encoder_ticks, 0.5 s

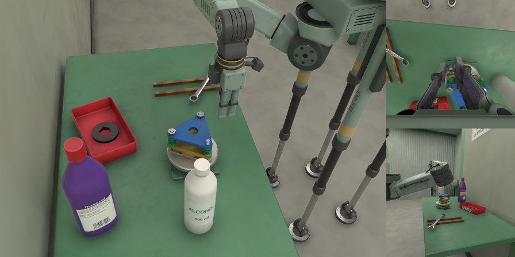R joints 47 106 -63 127 -61 101 -91, 536 120 138, 0 0 -100, 5 100 0, 17. Torso joints 511. Base. Camera 847 765 816, -22 -64 -73, -95 31 2
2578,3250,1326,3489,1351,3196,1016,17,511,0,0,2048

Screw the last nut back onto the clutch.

2400,3250,1302,3307,1300,3254,352,12,512,0,0,2048
